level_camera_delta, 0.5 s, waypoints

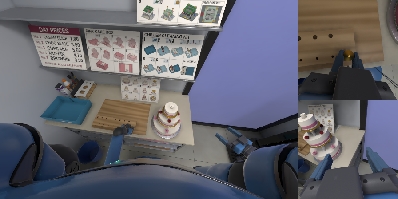R 483 649 197, -36 41 84, 92 0 40, 94. L -162 882 308, 20 87 46, 91 0 -41, 26. Base. Camera 940, 0 82 58, 100 0 0

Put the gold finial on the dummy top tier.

R500500500 L514433503500502500474 B500500500
